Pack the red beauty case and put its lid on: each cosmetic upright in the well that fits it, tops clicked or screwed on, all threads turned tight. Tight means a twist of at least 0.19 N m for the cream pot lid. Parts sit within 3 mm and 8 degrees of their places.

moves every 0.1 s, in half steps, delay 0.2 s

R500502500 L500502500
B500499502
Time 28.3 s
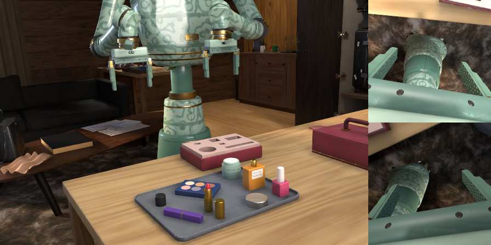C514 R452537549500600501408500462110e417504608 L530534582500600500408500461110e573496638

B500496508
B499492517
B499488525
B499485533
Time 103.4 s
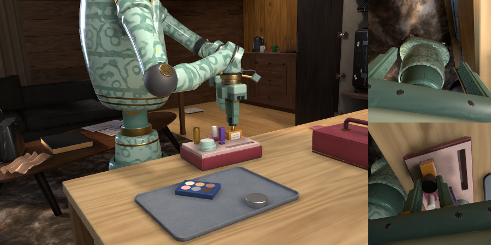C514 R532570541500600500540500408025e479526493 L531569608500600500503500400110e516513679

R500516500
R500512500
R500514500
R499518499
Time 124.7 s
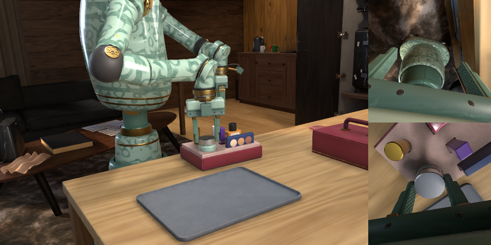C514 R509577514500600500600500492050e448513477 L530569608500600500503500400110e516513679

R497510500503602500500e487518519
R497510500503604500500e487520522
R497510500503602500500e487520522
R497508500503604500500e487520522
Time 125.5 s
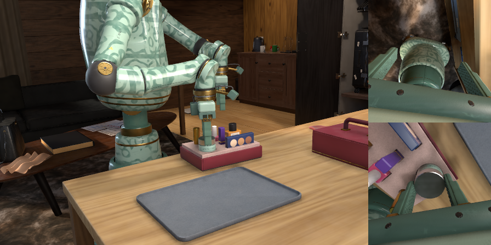C514 R509577514500600500494500400050e443522487 L531569608500600500503500400110e516513679

R499508501503604500500e488520529
R499508501501602499500e488520532
R499508501503604497500e488522535
R499508501503596497500e489520533
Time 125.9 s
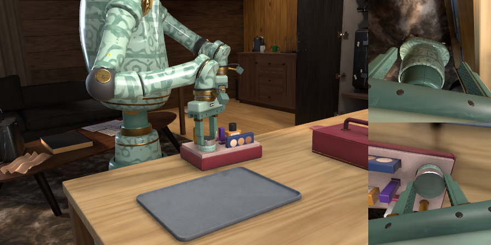C514 R509577514499600500426499433050e441527493 L531569608500600500503500400110e516513679

R499508501501560499500
hold
hold
hold
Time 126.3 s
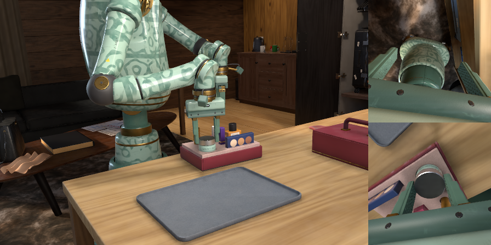C514 R509577514500600500400500491050e439531499 L531569608500600500503500400110e516513679

R499508501500502500511
hold
R500506500501500499500
R500502500
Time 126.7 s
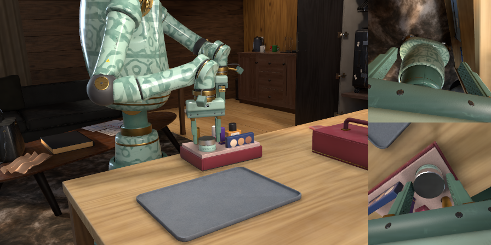C514 R509577514500600500400500493061e439531500 L531569608500600500503500400110e516513679

hold
R500498500
R500498500500476500500
R500500500499434499500
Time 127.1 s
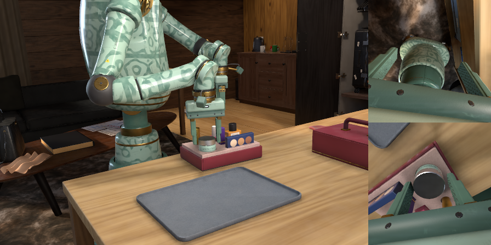C514 R509577514500600501400500492061e439531500 L531569608500600500503500400110e516513679

R499502501500406500500e506478465
R499502501499398501500
R500504500499396501500e511476467
R499502499500396500500
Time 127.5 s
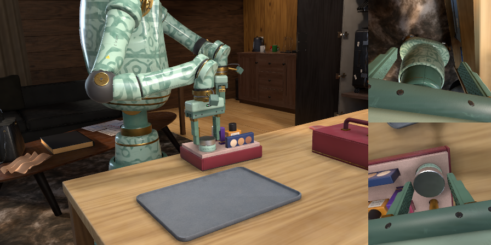C514 R509577514500600501418500443061e439528495 L531569608500600500503500400110e516513679

R499502499500396500500e511476467
R500504500499396501500
R500502500499398501500e512476471
R500502500500398500500
